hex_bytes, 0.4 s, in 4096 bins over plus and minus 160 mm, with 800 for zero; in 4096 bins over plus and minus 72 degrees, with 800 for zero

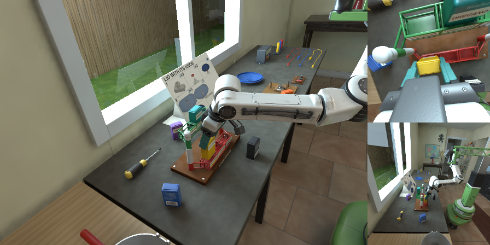R 39 487 618, -28 94 19, 57 0 82, 53. Base. Camera 622, -5 54 84, 100 10 0

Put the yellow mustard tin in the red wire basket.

77A7FA95B800800800897800800800
